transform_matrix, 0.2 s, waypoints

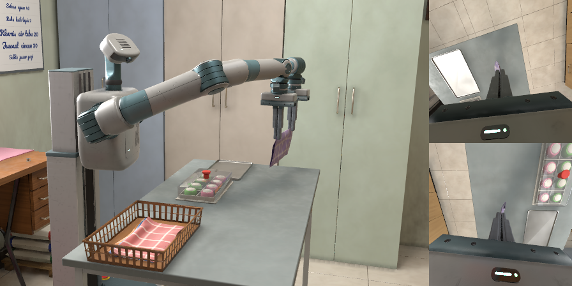R 694 35 207, 1 1 -100, -96 27 0, 2. L 751 234 206, 0 -2 -100, 96 -28 0, 2. Base. Camera 693 -1812 569, -13 97 -21, 99 13 2
right matrix: -0.274 -0.962 0.008 0.694 -0.962 0.274 0.012 0.035 -0.014 -0.004 -1.000 0.207; gripper: 0.002
left matrix: 0.277 0.961 -0.004 0.751 0.960 -0.277 -0.025 0.234 -0.025 0.003 -1.000 0.206; gripper: 0.002
base: 0.000 0.000 0.000

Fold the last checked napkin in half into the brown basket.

right matrix: -0.275 -0.961 0.007 0.694 -0.961 0.275 0.020 0.033 -0.021 -0.001 -1.000 0.207; gripper: 0.003
left matrix: 0.279 0.960 -0.003 0.751 0.960 -0.279 -0.017 0.232 -0.018 0.002 -1.000 0.207; gripper: 0.003
base: 0.001 -0.072 -0.206
